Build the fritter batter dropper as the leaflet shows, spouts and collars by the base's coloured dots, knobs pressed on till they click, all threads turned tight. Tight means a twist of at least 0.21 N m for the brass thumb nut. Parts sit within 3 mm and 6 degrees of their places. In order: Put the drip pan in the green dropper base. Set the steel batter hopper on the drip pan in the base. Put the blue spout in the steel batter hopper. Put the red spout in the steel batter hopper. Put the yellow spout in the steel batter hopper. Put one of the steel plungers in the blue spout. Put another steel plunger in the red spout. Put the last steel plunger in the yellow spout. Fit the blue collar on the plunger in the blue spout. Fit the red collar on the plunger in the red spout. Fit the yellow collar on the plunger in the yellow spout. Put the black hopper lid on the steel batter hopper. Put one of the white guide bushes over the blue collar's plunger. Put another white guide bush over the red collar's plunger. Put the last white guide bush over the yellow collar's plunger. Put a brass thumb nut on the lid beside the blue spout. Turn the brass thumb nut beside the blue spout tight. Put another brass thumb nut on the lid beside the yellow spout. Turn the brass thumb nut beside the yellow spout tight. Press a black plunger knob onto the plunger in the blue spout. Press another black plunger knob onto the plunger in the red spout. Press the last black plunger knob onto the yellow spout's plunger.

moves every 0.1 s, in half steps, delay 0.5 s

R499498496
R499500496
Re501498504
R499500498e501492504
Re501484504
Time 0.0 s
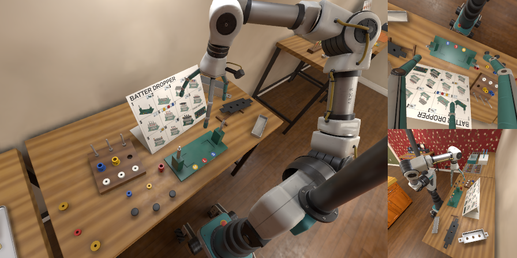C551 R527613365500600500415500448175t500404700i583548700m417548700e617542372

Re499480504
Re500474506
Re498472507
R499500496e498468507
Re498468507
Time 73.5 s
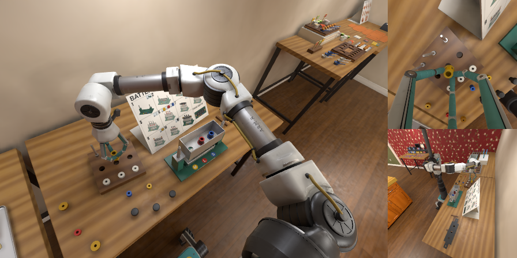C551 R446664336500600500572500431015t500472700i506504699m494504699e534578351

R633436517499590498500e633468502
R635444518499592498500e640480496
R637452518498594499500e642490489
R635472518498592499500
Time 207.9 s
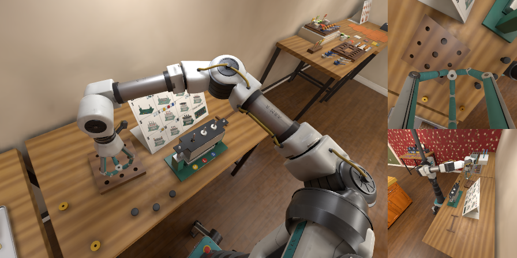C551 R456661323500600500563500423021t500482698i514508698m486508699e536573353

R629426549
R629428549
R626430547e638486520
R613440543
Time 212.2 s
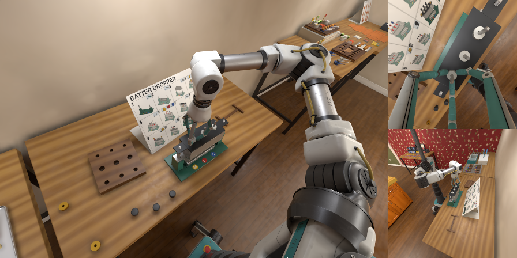C551 R522647350500600500564500423023t500481699i515509698m484509699e606567378

Rm497502501
Rt500499500
R501496498i501501500
R501490498m499501500
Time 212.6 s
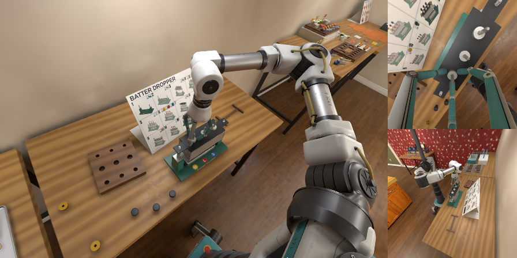C551 R522647350500600500564500423033t500476699i519511698m481511699e606567378

R501468496
R499444496
R499420496
R496412493
R484434477502490499500e485470491
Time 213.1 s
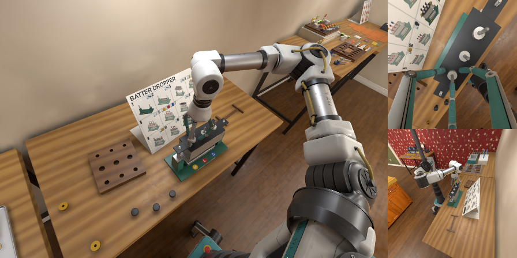C551 R522647351500600500564500423041t500473700i523514699m477513700e606567378

R465470455502478499500e459476494
R440508429502462499500e426482495
R422532409500450500500
R410548395500442500500
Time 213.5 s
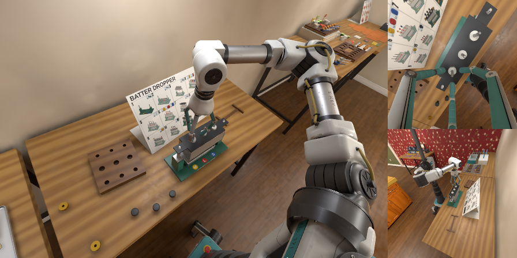C551 R522636351500600500564500423042t500473700i524514699m476514700e607564377

R409554390500440500500
R408558388500440500500
R409558390499442502500e371520464
R409560391499442502500
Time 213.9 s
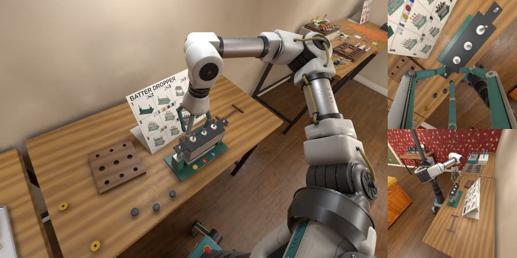C551 R514632342500600501576501435042t500473700i524514699m476514700e599559375

R411560391499442502500
R411562391501442502500
R411562391501442502500
R409564391501442502500
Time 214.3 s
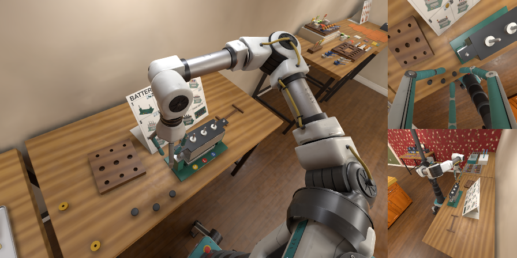C551 R498643322501600501594500467042t500472700i524514699m476514700e574560372

R412564393499442502500
R412566393501442502500
R412566395501442502500
R412566395501442502500
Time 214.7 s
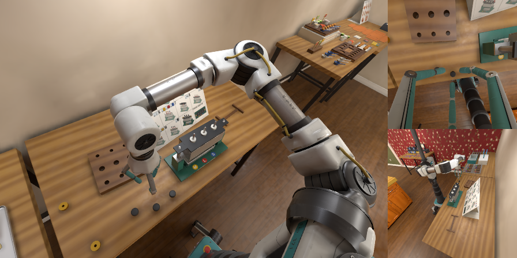C551 R481654303500600501600500504042t500472700i524514699m476514700e550566362

R415566396499444502500
R424560408499450502500
R439550425501460502500
R458534449501472502500
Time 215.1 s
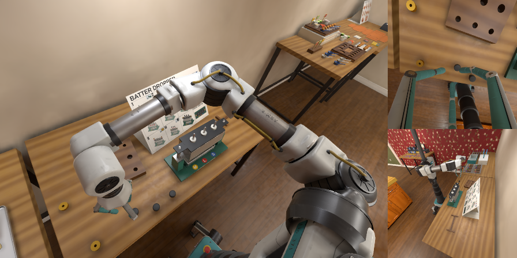C551 R465666284501600500592499540042t500472700i524514699m476514700e529575347

R475522467501482504500
R488512485
R496504493499496502500
R499500498
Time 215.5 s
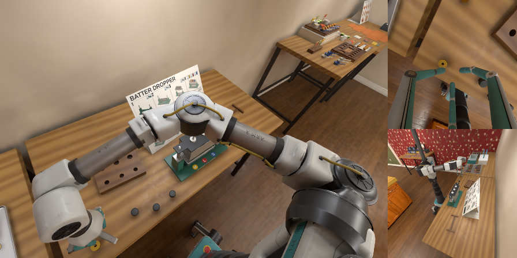C551 R450678266501600500573499568042t500472700i524514699m476514700e515587327

hold
hold
hold
hold
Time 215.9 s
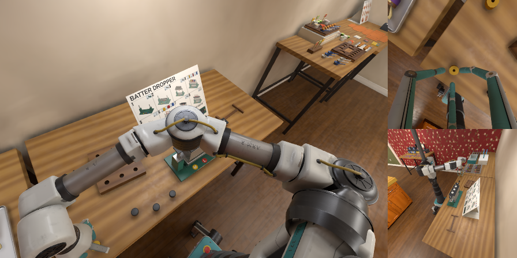C551 R445683260500600501565500576042t500472700i524514699m476514700e511591318

hold
hold
R502500501
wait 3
R499514504502500499500
R498530509
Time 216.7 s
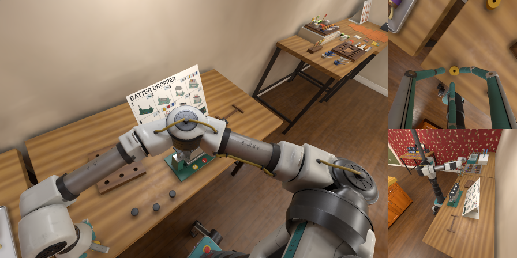C551 R445683260500600500565500576042t500472700i524514699m476514700e511592318

R498538509
R499534504
R500520500
hold
hold
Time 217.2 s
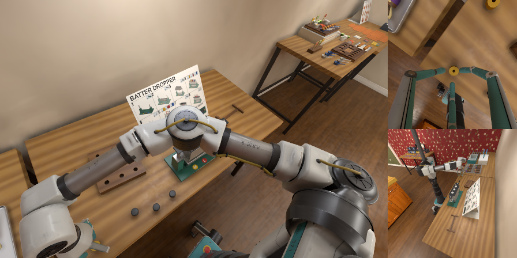C551 R445684261500600500565500576042t500472700i524514699m476514700e511592318

hold
Rt500503500i498499500m503498500
Rt500508500i493496500m507496500
Rt500502500i498499500m502499500
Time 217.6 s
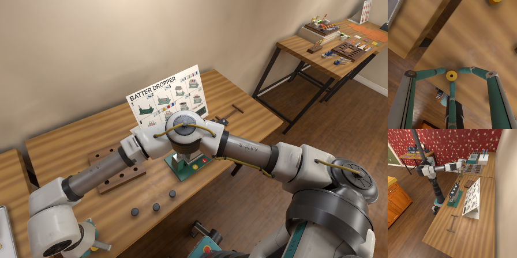C551 R444690262500600500565500576042t500472700i524514699m476514700e511596318

Rt500506498i493495498m508495497
Rt500504500i498498500m503498500
Ri497498501m503498501
Rt500499500i499500500m501499500
Rt500503498i493496497m507496497
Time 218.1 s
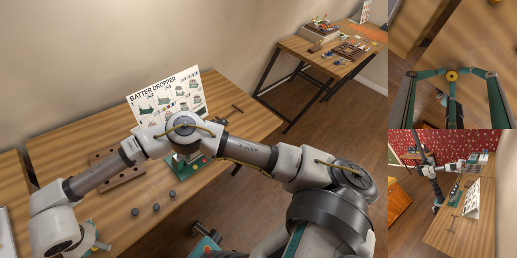C551 R444690262500600501565500576035t500476700i521513699m479512700e511596318

Rt500508497i488493495m512493495
Rt500510497m512493495
R501494498t500507498i491496497m510495497
R504472501500498500500t500505499i493497498m507497498
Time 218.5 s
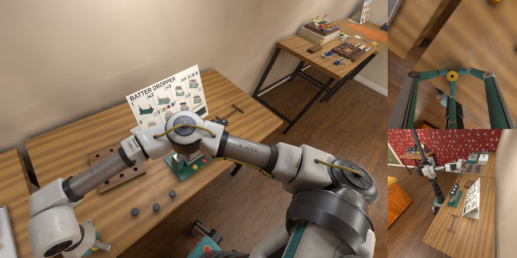C551 R444690262500600501565500576027t500480700i518510699m483510700e511596318

R510446506500496500500
R528420528500488500500
R551404551500478500500m508496497e533430572
R573402574500470500500t500506498i492495498m509495497e553430598
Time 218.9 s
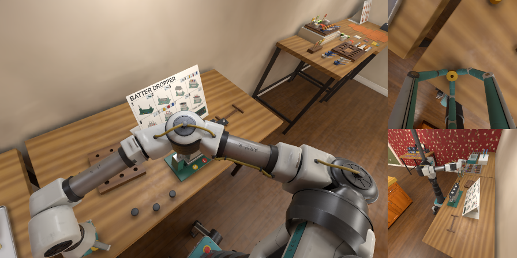C551 R444690262500600501565500576025t500480699i516509698m484509699e511596318

R585404585500464500500t500507498i491494497m511494496e568434608
R593412593499462498500t500508497i489493496m512494495e581448611
R596418597499460498500m512494496e587450603
R598424598501458498500
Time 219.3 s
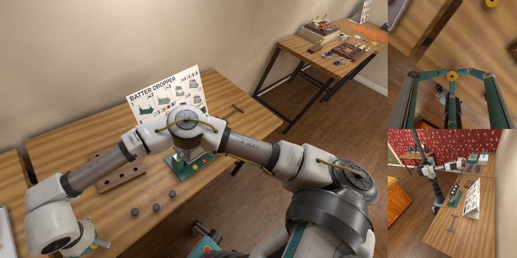C551 R446683264500600501563500578025t500480699i516510698m484509699e512591321

R598428598501458498500
R601432600501458498500
R599436602499456498500
R599438602501456498500
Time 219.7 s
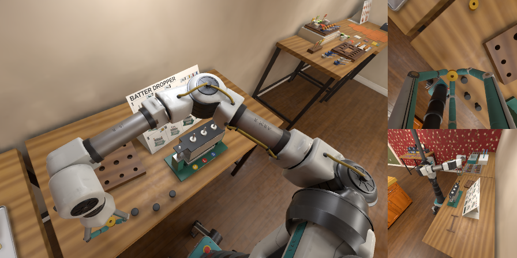C551 R460665279499600500545500589025t500481698i516509699m484509698e524578340

R601440602501456498500
R601442600501456498500
R601446602501456498500e641496550
R602448604501456498500e643500539
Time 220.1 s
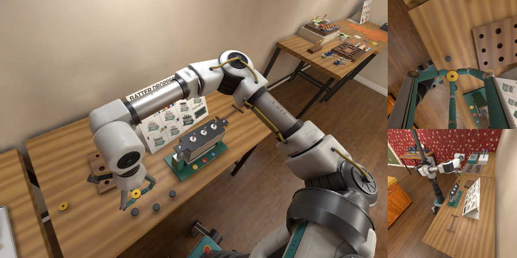C551 R478652297499600501520500598025t500481698i517509699m484509698e543571358

R602450604501456498500e642504529
R604452603501456498500e646512521
R604456603501454498500e644516512
R604460605501454498500t500507498i488494496m511493496e644522504
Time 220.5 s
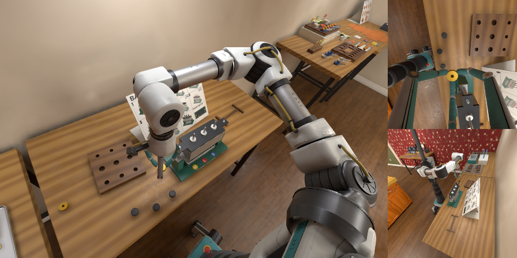C551 R496641317499600500492500600025t500481698i517509699m484509698e567569372

R605464607501454498500e633526494
R605470607501454498500e629528487
R605476609501452498500
R607488606502452499500
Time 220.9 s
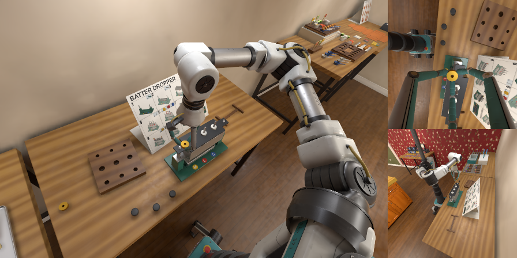C551 R515633337499600500464500593025t500481698i516509699m484509698e594569378

R604502603502454499500
R587522587501462498500
R567536565501470498500
R539538537501482498500
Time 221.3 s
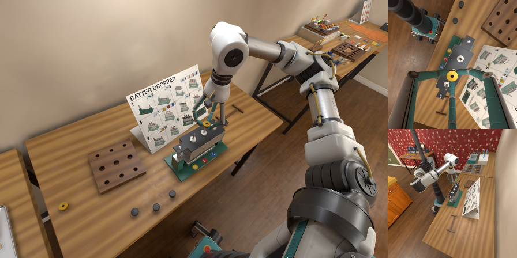C551 R534626357499600500439500579025t500481698i516509699m484509698e619573378

R517530516
R505520503502496499500
R499510498
R499502496502500499500
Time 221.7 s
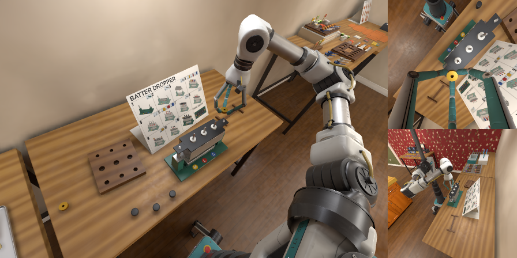C551 R553626376499600500419499559025t500481698i516509699m484509698e638580373

hold
R499498496
hold
hold
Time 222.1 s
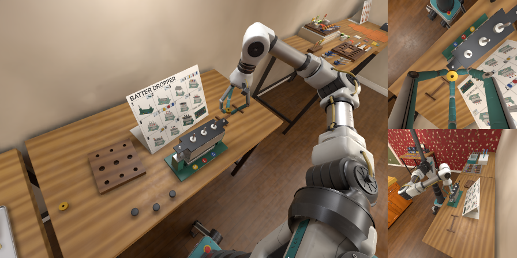C551 R558633382500600500415500552025t500481698i516509699m484509698e643583371

hold
hold
R498496494t500507499m512495496
hold
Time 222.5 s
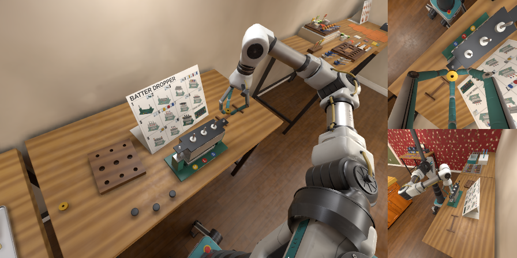C551 R558634382500600501415500552025t500481698i516509699m484509698e643583371

hold
Rt500504499i493496497m508497497
hold
Rm507496498
R498500494
R499520490
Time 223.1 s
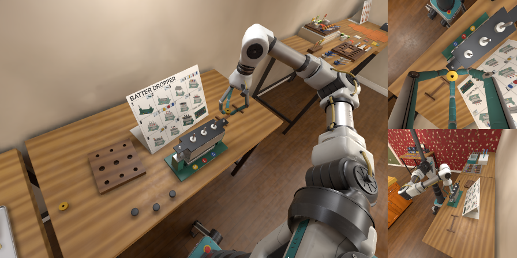C551 R558634382500600500415500552025t500480699i516509699m484509698e643583371

R499540488
R499548490498500501500
R498542492
R499528496
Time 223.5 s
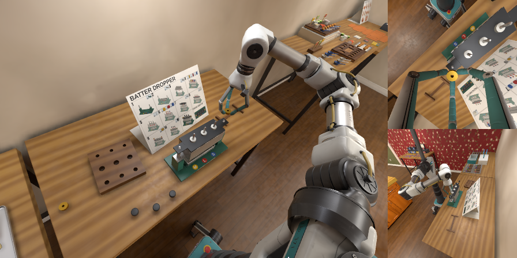C551 R558634382500600500415500552025t500480699i517509698m484509698e643583371

R501516496
R501506496
R501504496
hold
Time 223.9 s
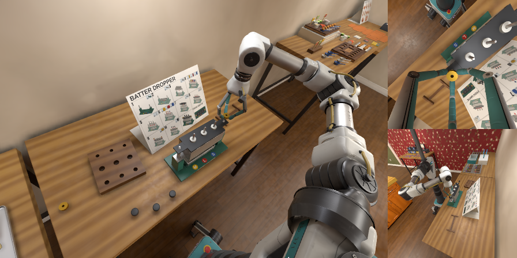C551 R558641380500600500415500552025t500480699i516509698m484509699e644585371

hold
R499498496
hold
hold
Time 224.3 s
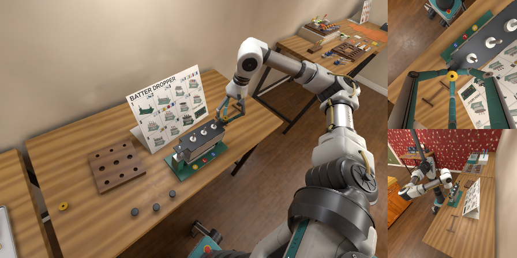C551 R558644380500600500415500552025t500480699i516509698m484509699e645586370

R499498498500548500500t500506498i491495497m510495496
R499500498500598500500m511495496
R499502496500630500500
R499502496500638500500t500507498i488494496m512494496
R501500496500638500500t500509498i487493496m513493496
R501500496500638500500t500510497i485492495m515492494
